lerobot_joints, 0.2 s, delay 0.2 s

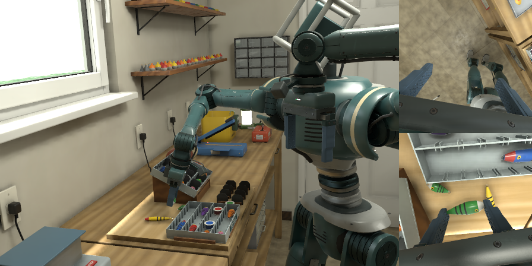R joints 97 66 -120 117 -115 67 89, 424 -325 78, 22 -14 -96, 50 86 -1, 61. L joints -5 127 31 122 -46 88 -137, 314 274 375, 0 0 -100, 0 -100 0, 110. Torso joints 491. Base. Camera 831 946 603, -37 -90 -22, -92 39 -5
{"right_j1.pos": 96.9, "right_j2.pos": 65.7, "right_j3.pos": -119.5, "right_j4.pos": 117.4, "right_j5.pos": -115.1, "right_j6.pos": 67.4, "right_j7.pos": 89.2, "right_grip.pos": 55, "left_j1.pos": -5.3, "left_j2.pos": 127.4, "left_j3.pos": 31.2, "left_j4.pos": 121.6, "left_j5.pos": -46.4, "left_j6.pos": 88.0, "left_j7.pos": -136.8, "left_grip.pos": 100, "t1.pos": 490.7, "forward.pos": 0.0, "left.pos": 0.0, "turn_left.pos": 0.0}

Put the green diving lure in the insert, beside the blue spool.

{"right_j1.pos": 98.4, "right_j2.pos": 68.0, "right_j3.pos": -122.4, "right_j4.pos": 123.8, "right_j5.pos": -114.8, "right_j6.pos": 58.8, "right_j7.pos": 54.8, "right_grip.pos": 46, "left_j1.pos": -5.3, "left_j2.pos": 127.4, "left_j3.pos": 31.1, "left_j4.pos": 121.7, "left_j5.pos": -46.5, "left_j6.pos": 87.9, "left_j7.pos": -136.8, "left_grip.pos": 100, "t1.pos": 491.4, "forward.pos": 0.1, "left.pos": 0.0, "turn_left.pos": 0.0}
